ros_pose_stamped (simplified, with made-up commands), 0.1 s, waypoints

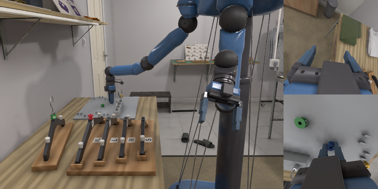R 509 -605 32, 0 0 -100, 16 -99 0, 25. L 335 539 258, 40 50 -77, 91 -31 27, 94. Base. Camera 731 1122 528, -25 -93 -25, -96 26 -2
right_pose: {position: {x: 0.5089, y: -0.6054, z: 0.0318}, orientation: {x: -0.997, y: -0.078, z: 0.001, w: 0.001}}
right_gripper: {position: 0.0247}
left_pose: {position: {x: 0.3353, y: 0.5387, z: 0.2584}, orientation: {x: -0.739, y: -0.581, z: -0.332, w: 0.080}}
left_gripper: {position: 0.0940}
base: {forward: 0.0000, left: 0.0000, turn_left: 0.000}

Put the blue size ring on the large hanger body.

right_pose: {position: {x: 0.5089, y: -0.6054, z: 0.0518}, orientation: {x: -0.997, y: -0.078, z: 0.000, w: -0.002}}
right_gripper: {position: 0.0008}
left_pose: {position: {x: 0.3352, y: 0.5389, z: 0.2589}, orientation: {x: -0.739, y: -0.581, z: -0.332, w: 0.080}}
base: {forward: 0.0000, left: -0.0001, turn_left: 0.000}
